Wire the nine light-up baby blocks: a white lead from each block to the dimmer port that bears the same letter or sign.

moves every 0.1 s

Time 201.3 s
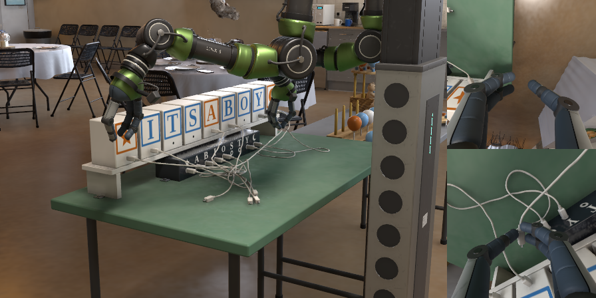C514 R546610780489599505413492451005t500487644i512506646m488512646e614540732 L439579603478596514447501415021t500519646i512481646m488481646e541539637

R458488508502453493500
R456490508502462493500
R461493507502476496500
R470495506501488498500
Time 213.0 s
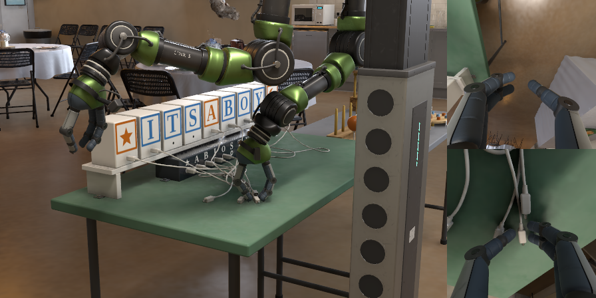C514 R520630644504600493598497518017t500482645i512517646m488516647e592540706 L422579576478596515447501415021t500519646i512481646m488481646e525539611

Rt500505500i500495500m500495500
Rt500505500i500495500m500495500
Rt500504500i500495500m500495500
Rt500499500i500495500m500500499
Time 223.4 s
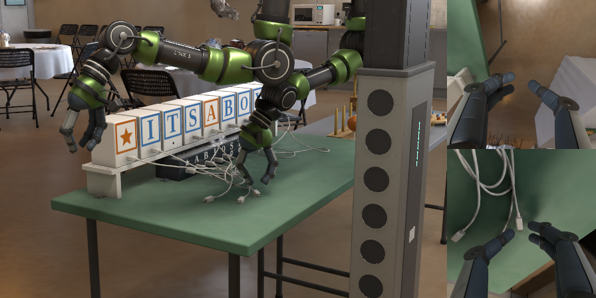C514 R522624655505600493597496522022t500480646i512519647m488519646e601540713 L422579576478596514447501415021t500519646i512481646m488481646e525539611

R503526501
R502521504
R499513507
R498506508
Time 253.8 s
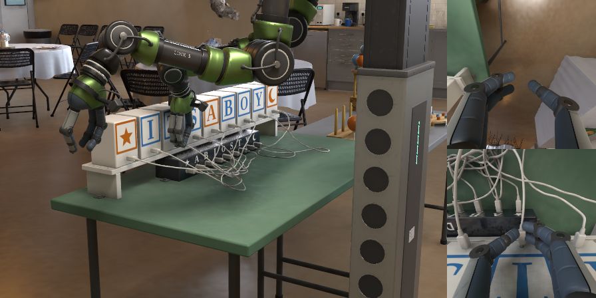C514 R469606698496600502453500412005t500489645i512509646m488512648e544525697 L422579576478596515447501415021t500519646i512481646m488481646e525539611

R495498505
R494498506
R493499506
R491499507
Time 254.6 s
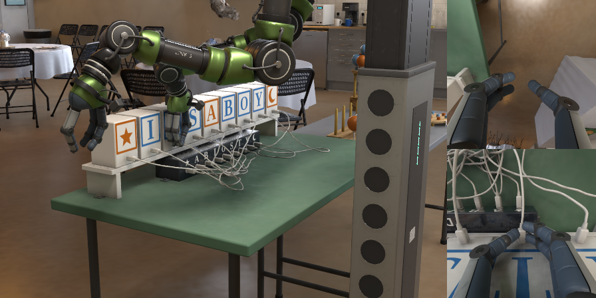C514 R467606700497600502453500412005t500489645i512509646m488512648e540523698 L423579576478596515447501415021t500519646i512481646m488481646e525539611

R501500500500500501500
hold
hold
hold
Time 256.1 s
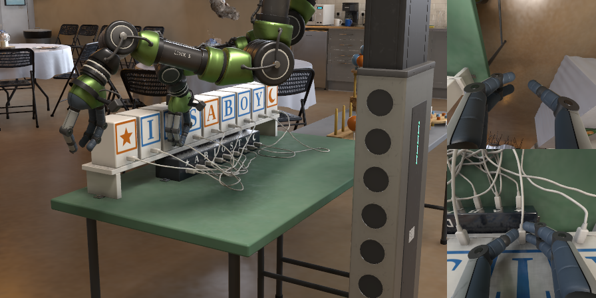C514 R467606699495600502453500412009t500486644i512512646m488514647e543524698 L422579576478596514447501415021t500519646i512481646m488481646e525539611

Rt500491501i500510501m500506499
R502499500t500494501i500506501
Rt500498500m500502500
hold
hold
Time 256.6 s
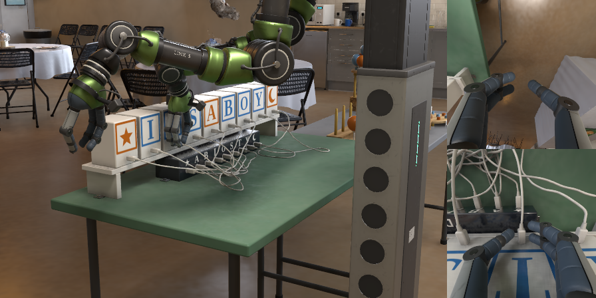C514 R467606699495600502453500412022t500480645i512519647m488519647e543524698 L422579576478596514447501415021t500519646i512481646m488481646e525539611

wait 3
R504492499
R508480498
R520474501501500502500
R536476510503501504500
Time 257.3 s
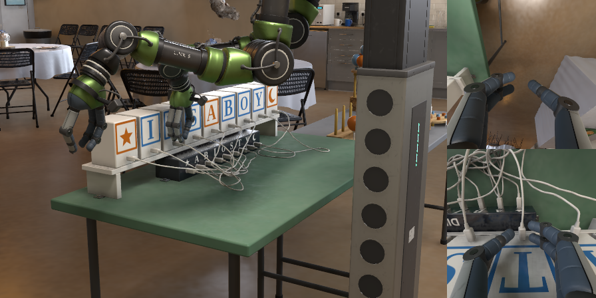C514 R469601699495600503453500412022t500480645i512519647m488519647e547527698 L422579576478597515447501415021t500519646i512481646m488481646e525539611

R549482518505502507500
R557487524506502510500
R559490527506502510500
R559492528505503507500
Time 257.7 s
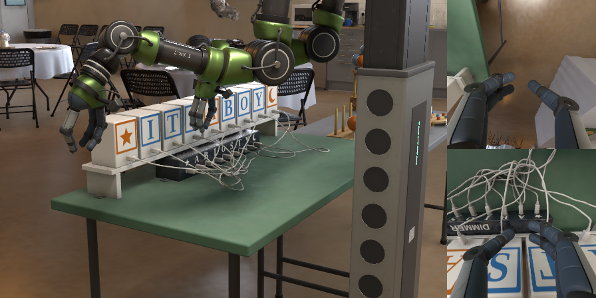C514 R486595707484598508451500413022t500480645i512519647m488519647e571537703 L422579576478596515447501415021t500519646i512481646m488481646e525539611

R557493527504503505500
R557493527503503504500
R556493527502502502500
R556492527500502499500
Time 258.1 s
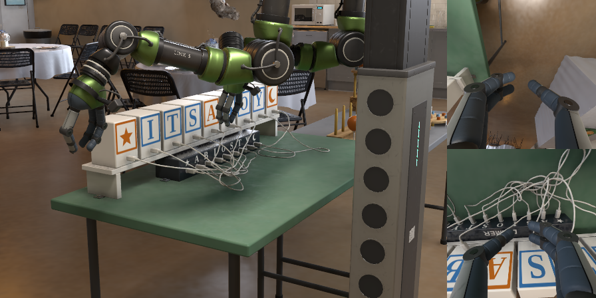C514 R505593717479597512448500414022t500480645i512519647m488519647e593540707 L422579576478596515447501415021t500519646i512481646m488481646e525539611

R551493524498502497500
R542494520497502495500
R529496514
R516497508499501497500
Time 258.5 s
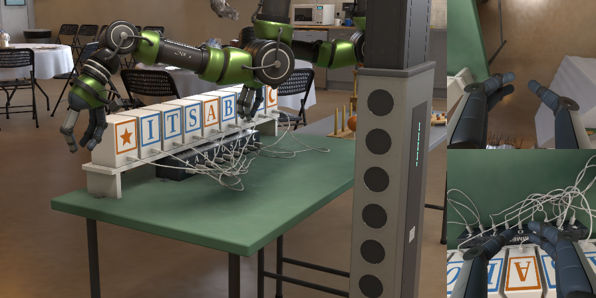C514 R520591725483598510447499415022t500480645i512519647m488519647e606539708 L422579576478596514447501415021t500519646i512481646m488481646e525539611

R507499503
hold
hold
hold
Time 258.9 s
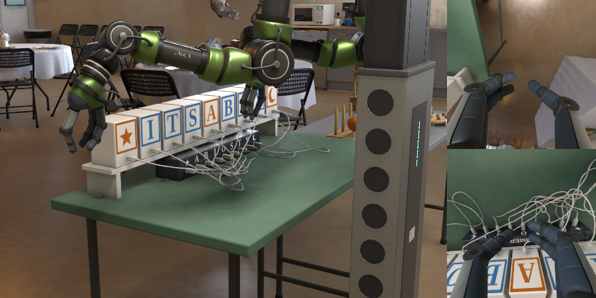C514 R521590726485598510446500416022t500480645i512519647m488519647e607539708 L422579576478597514447501415021t500519646i512481646m488481646e525539611

hold
hold
hold
hold
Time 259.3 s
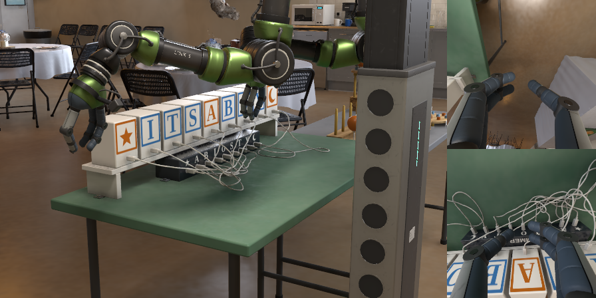C514 R522590726485598510446500416022t500480645i512519647m488519647e607539708 L422579576478596514447501415021t500519646i512481646m488481646e525539611

hold
hold
hold
hold
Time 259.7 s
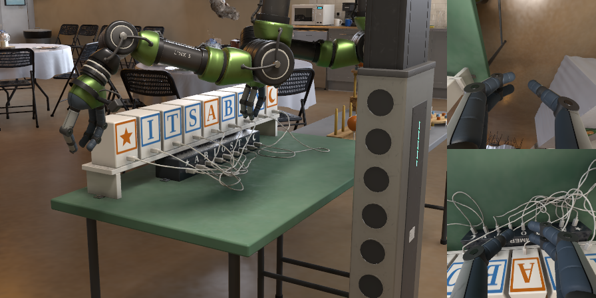C514 R521590726485598510446500416022t500480645i512519647m488519647e607539708 L422579576478597514447501415021t500519646i512481646m488481646e525539611

done
